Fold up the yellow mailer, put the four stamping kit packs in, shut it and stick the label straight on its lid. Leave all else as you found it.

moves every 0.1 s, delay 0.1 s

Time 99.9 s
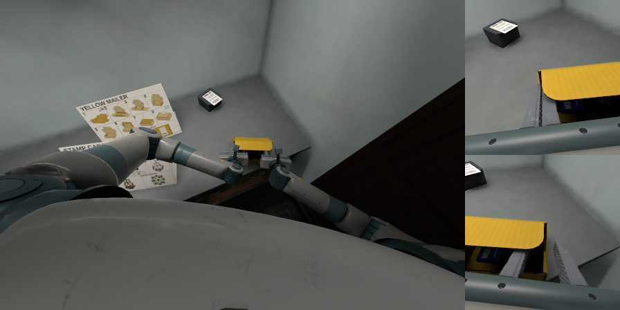C564 R547687353505559581600504491045e610638248 L500690360502559581600497499001e420622321

R529462461488477489500e570447503
R527463476483467484500e573431526
R516465492479460481500e558431544
R503467505478457479500e534444553
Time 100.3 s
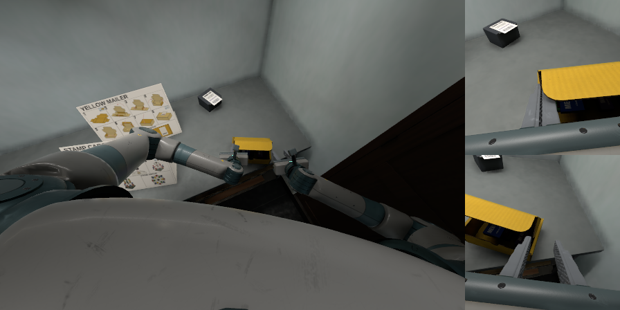C563 R555676342493569572598492517045e629625247 L500690360502559581600497499001e420623322

R491471512477455479500e509464558
R476476516476453479500e488474572
R464484517475451478500
R455490517474451478500
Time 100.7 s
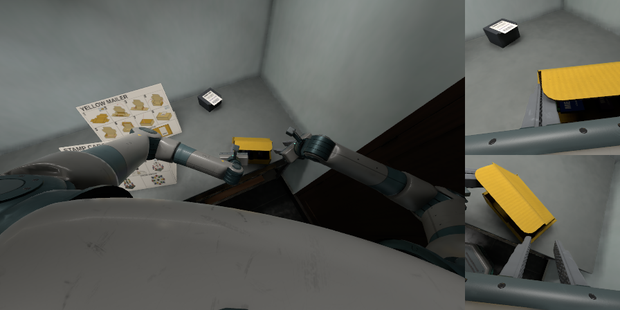C563 R552667345483588545573481565045e636610265 L500690360502559581600497499001e420623322

R450496516474451477500
R449500515475452477500
R452506514478457480500
R458516513485471486500
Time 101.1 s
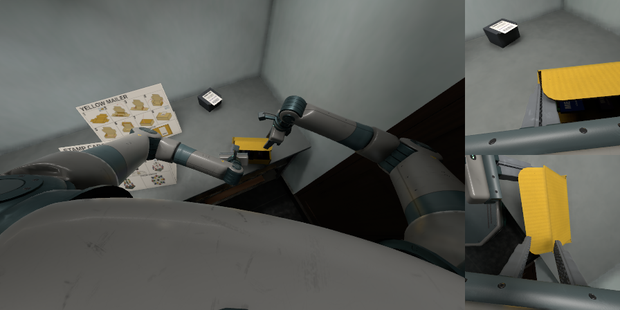C564 R537667351492599510523492597045e618602297 L500690359502559581600497499001e420623321

R467522510
R480518505
R491510502
hold
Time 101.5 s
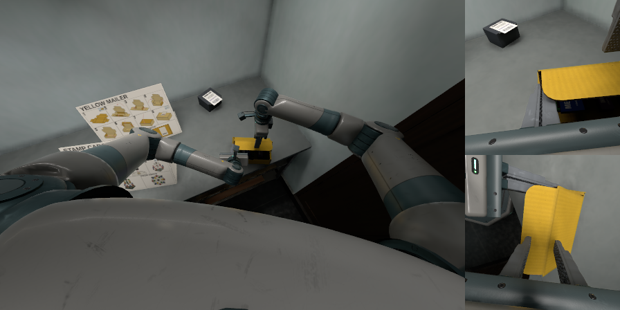C564 R527673354500600499504501600045e600600310 L500690359503559581600497499001e421623321

hold
hold
L499500499500500499540
L499500499500500499540
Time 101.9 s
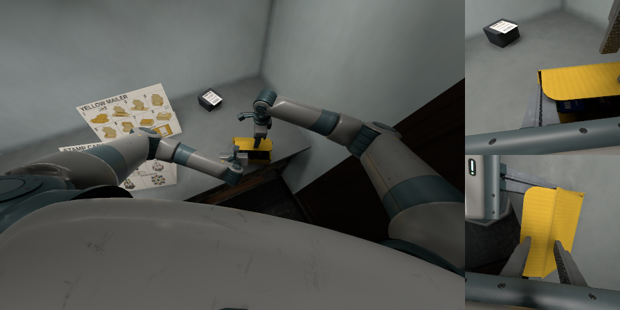C564 R526674354500600500504500600045e599601310 L500690359502559581600497499003e420623321

L500500500500500500532
hold
L501498499
L499490487
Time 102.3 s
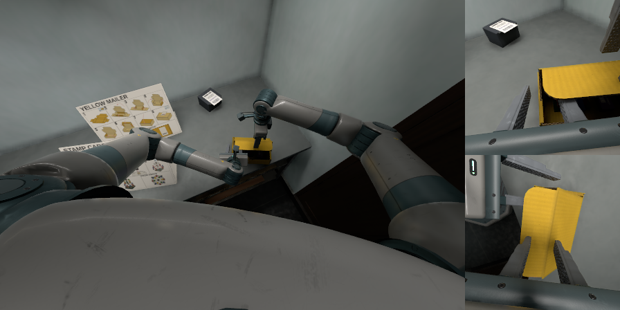C564 R526674354500600500504500600045e599601310 L500691359503559581600497499048e420623321

L496478470e495500498
L484472461494507501500e474488504
L470472463485515504500
L459479477478526508500
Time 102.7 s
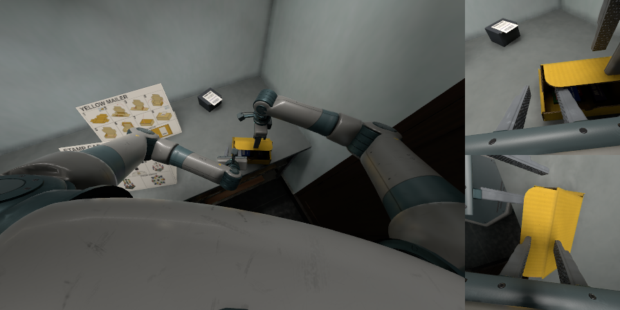C564 R526674354500600500504500600045e599601310 L498685351505561579600498495048e418622321

L457487490475535512500e422424527
L467496508478544514500e435412531
R500500499 L482502524482550515500e460409535
L494507535485553515500e487409540
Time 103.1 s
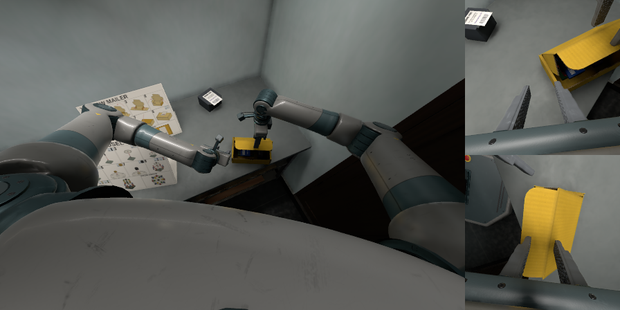C564 R527674354500600500504500600045e600601310 L486681349522580555590505457048e396602328

R501500498 L500507541487554515500
L501505539489548513500
L501502533491539510500
R501500498 L499501526493531509500
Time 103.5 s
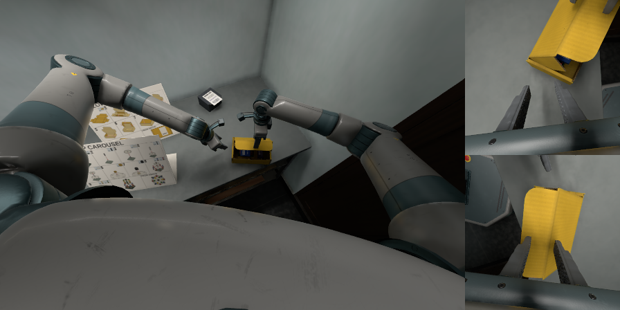C564 R526674354500600500504500600045e599601310 L485685360532591526550507413048e395574341

L499501521494526508500
L498501520496525508500e567449525
R501500498 L500501520497523506500e555466517
L501502519499522505500e540483510
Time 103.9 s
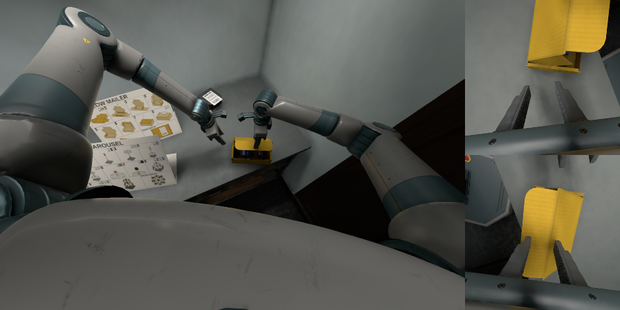C564 R526674354500600500504500600045e599601310 L485686367530595510520504402048e412555351

L503503516499521504500e520503504
L504503514500521504500e505517500
L505503512499521504500e495528497
L510506514502529503500e491541494
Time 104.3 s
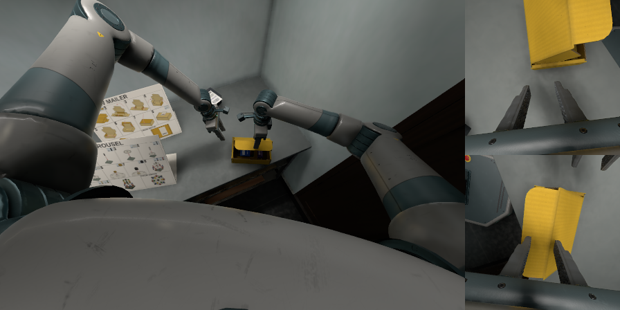C564 R526674353500600500504500600045e599601310 L486687374526596502496503400048e421552353

L517509519505540502500e492555490
R501500498 L523512524508549500500e500565488
L525514527510554499500e509567486
L527515527511555498500e525557489
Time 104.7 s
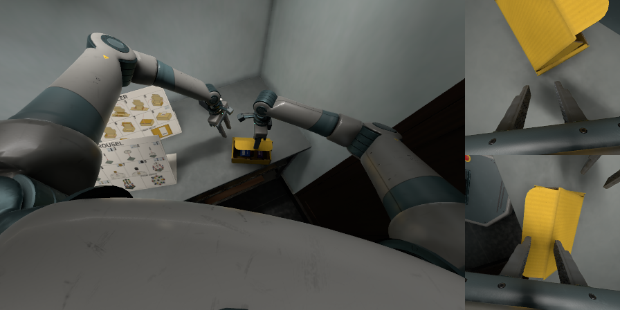C564 R527674353500600500504500600045e600601310 L491690381524597496453507412048e418567351

R501500498 L530517525511556498500e541545492
R501500498 L538521519511553496500e553538493
L548526509510548493500
R501500498 L554530501508542491500
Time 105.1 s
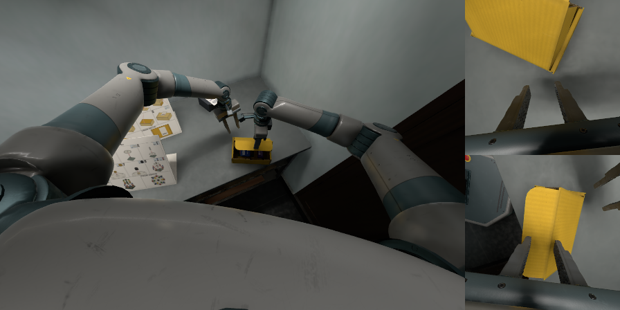C564 R527674353500600500504500600045e600601309 L502696389523597492412517456048e428583348

L556531497507537490500
R500500498 L552529491505532491500
L542523481504522494500
R500502497 L529516474503513496500
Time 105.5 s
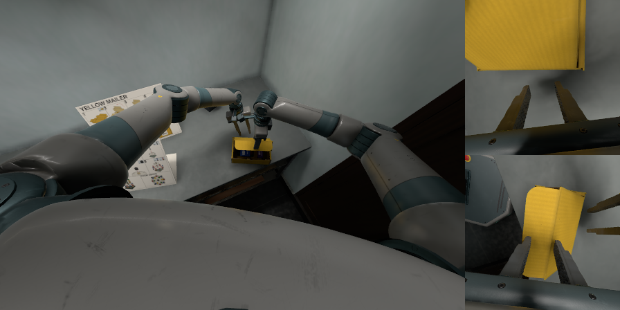C564 R527674353500600500504500600045e599601309 L519706388529595486404529496048e449597342

R500508493 L515508480
R499515490501500500500 L506503488
R499520489503500500500
R499520492505500500500
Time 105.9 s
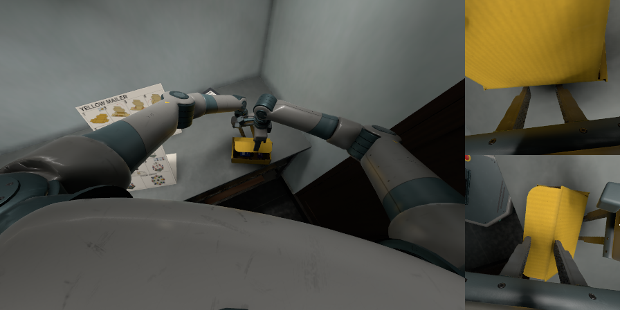C564 R527677351500600500504500600045e600602309 L524710382530594486405531504048e453601340

R500518497508500500500
R500515502510500499500
R500513508512500499500
R500512511512500499500
